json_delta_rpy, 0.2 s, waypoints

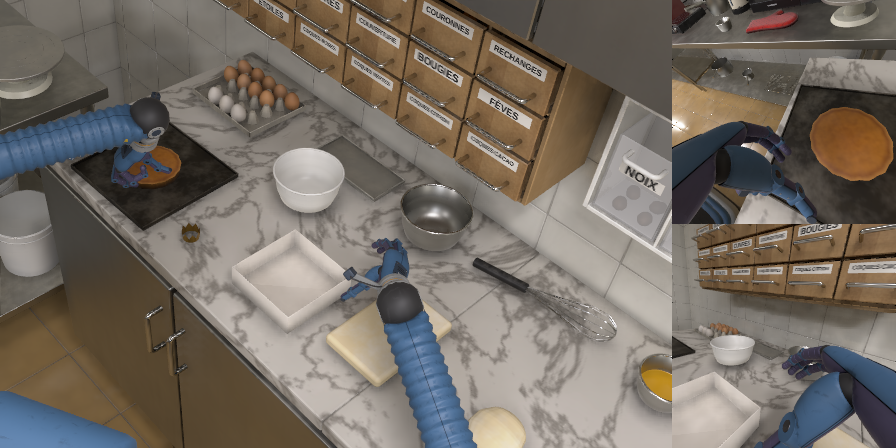R 856 150 143, 4 66 -75, 93 24 26, 116, tips 15 -27 139, 23 111 142, 6 111 142, -11 112 137. L 716 716 100, 46 -1 -89, 74 -55 39, 70, tips 15 0 143, 24 -85 142, 6 -85 142, -9 -31 70. Camera -82 -590 1430, 54 48 -70, 72 -69 9

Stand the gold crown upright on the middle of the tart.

{"right": {"position": {"x": -0.1, "y": -0.9, "z": 0.1}, "rotation": {"roll": 0.0, "pitch": 0.0, "yaw": -0.1}, "thumb": {"thumb_x": 0.7, "thumb_y": -0.3, "thumb_z": 0.5}, "index": {"index_x": 0.0, "index_y": -0.1, "index_z": 0.0}, "middle": {"middle_x": 0.0, "middle_y": -0.1, "middle_z": 0.0}, "ring": {"ring_x": 0.0, "ring_y": -0.1, "ring_z": 0.0}}, "left": {"position": {"x": -4.0, "y": -40.4, "z": -4.5}, "rotation": {"roll": 6.1, "pitch": 2.4, "yaw": -6.4}, "thumb": {"thumb_x": -0.1, "thumb_y": 1.5, "thumb_z": -0.7}, "index": {"index_x": 0.0, "index_y": 0.2, "index_z": 0.0}, "middle": {"middle_x": 0.0, "middle_y": 0.2, "middle_z": 0.0}, "ring": {"ring_x": 0.0, "ring_y": 0.0, "ring_z": 0.1}}}
